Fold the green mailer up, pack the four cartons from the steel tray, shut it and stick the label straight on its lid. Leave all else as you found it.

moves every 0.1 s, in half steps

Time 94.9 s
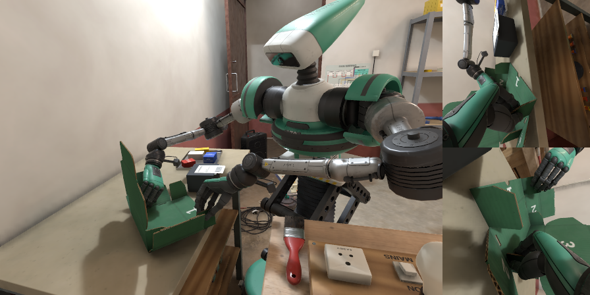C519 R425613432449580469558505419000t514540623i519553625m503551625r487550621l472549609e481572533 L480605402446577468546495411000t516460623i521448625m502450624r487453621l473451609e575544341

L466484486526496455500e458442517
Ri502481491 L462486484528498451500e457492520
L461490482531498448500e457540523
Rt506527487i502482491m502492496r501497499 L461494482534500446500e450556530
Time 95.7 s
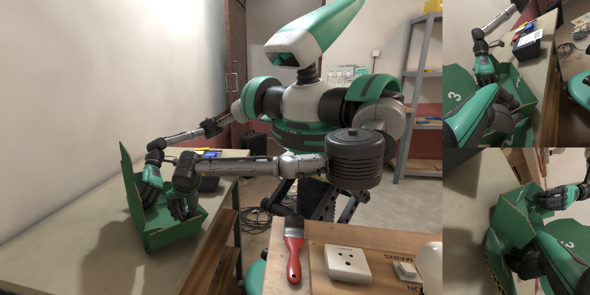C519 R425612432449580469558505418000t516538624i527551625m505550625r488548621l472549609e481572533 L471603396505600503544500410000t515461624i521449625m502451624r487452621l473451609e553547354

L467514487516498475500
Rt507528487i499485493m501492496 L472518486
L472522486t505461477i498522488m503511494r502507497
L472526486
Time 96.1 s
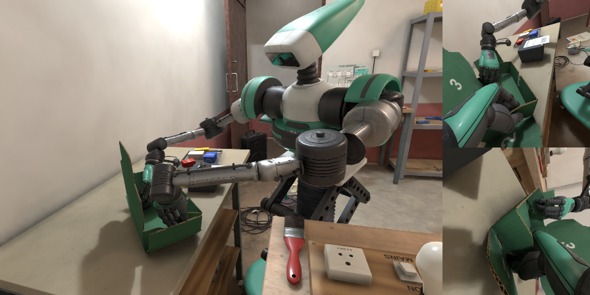C519 R425613433449580469558505419000t514539624i520553625m504550625r488548621l472549609e481572533 L465605394520597513545503410000t516461623i521449625m502450625r487451622l473451609e545550364

L475530487t504461477r502509496
L481526489
L491520494
hold
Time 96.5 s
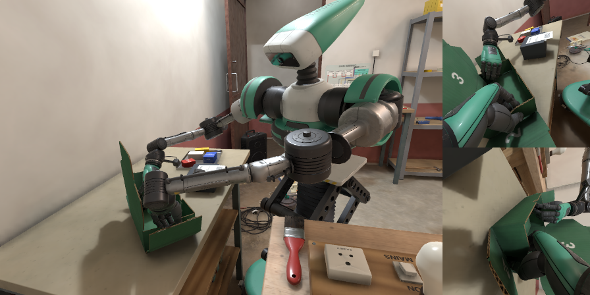C519 R425613433449580469558505419000t514539624i520553625m504550625r488548621l472549609e481572533 L462608392521597513545503411000t517461624i521449625m502450625r487454621l473451609e541551370

Lt503461477m504513492r502504498
hold
Rt508530486i499483492m501491495 L496512498t502463478
Rt509531485 L496518498t501464480i498520489m503512493
Rt509531484i498484492m500490494r501498499 L496522498t501466481i498520490
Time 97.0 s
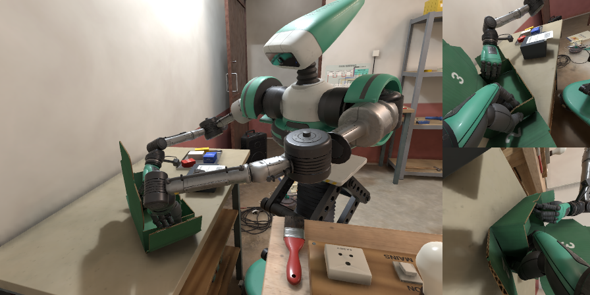C519 R425613432449580469558505419000t515539624i523552625m505550625r488548621l472549609e481572533 L462608392520597513545502411000t517461623i521449625m502450625r487454621l473451609e541551370

R503518500502498496500i496487494 L499522498499498498500t500467482i498519490m501511494
R500518500503496498500t507532484i494488495m500491495 L504518502499496498500t500467483i498518491m497508496
R499518498503494498500m503495498 L505516504499494498500t500468483m498509495
R499518498500494500500i496485492m503494497r500498499 L506516505500494500500t501468484m502511494
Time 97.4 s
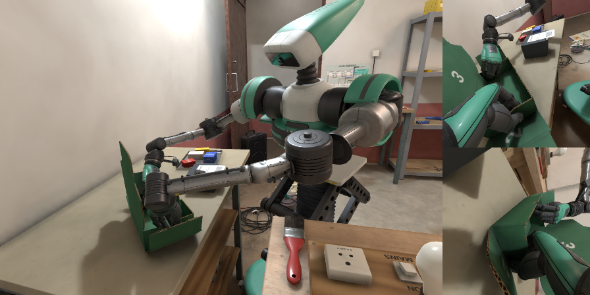C519 R425613432449580468559505419000t516540623i522553625m502550625r488548621l472549609e481572532 L462609392520597513546502411000t516461623i522449625m503449626r487453622l473451609e542551369

R499520498493496513500t507529485i498480490m502492496 L505518504t501469484r502506497
R501524502483500528500i499478489m501489494 L503518500499498498500i497517492
R502526503478504537500 Lm500510494
R501526504477504535500t503530484i498481491e534502537 Lr502506496
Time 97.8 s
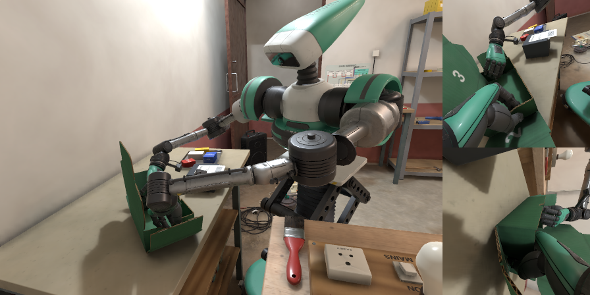C519 R425613432437567460559506419000t516542623i522554625m503551626r488549621l472549609e485572538 L462608392519597513549502413000t516461623i522449625m506449626r487453622l473451609e543551368

R500526503485502524500
R497524502
hold
hold
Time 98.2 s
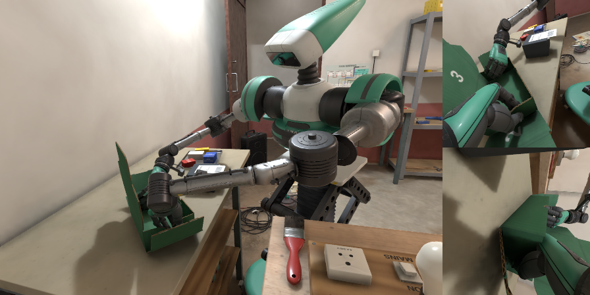C519 R425613432432560459557507418000t516543623i516555625m503552626r488550621l472549609e487571540 L462609392519597514549503413000t516461623i522449625m506449625r488453621l473451609e543551368

hold
hold
L497508500t499484494i499509496m499505498r501503499
L496502498t500501500i500501500m500501500r500501500
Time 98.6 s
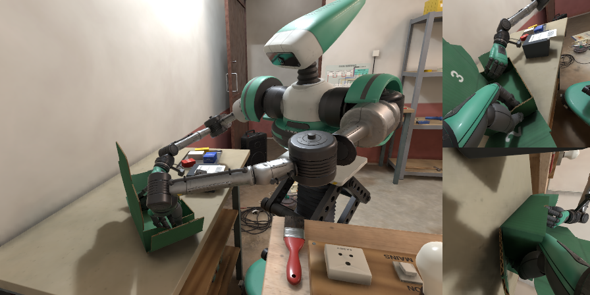C519 R425613432432561459556508418000t516543623i516555625m503552626r488550621l472549609e487571540 L462609392520597514549502413000t517461623i522449625m506449625r488453621l473451609e543551368

L496502498i500499500m500499500r500499500l500499500
Lt500501500i500498500m501498500r500498500l500498500
Lt499501499i500498499m501497499r500497500l500497500
L496498501498500501500t499502500i500497500m501497500r500497500l500496500
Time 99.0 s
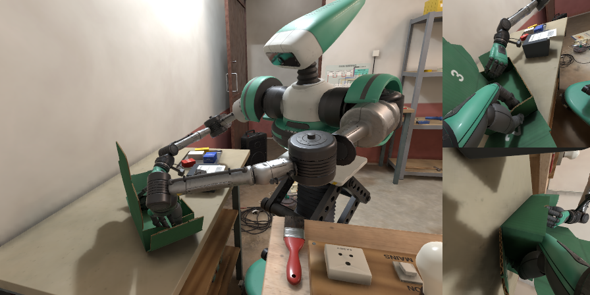C519 R425613432432561459556508418000t516543623i516555625m503552626r488550621l472549609e487571540 L462608392520597513549502413003t517464624i522446625m507446625r488450622l473448609e542551368

L498472501493504510500t499508500i500489500m500490500r500488500l499488500e518478468
L502440503486506521500t499510500i499488500m499489500r500484500l499484500e535458443
L508422504481508527500t499506501i499491500m498491500r500487500l500488500e544448436
L509420506482506526500t499501500i499498500m498498500r500495500l500495500e543452447
